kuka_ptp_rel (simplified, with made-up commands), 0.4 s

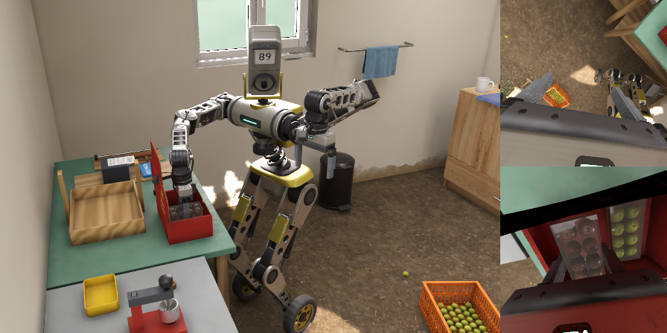R joints 95 -14 -103 41 -77 85 -103, 521 86 76, 0 0 -100, -41 -91 0, 60. L joints 13 129 -7 92 129 -96 -2, 311 482 310, 0 0 -100, 0 -100 0, 110. Torso joints 353. Base. Camera 1307 1242 909, -62 -65 -43, -72 70 -1

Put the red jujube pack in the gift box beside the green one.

R: PTP_REL {A1 -4.45, A2 -0.68, A3 -1.91, A4 -1.38, A5 -1.90, A6 -3.60, A7 -0.48}
R: GRIP(56.9)
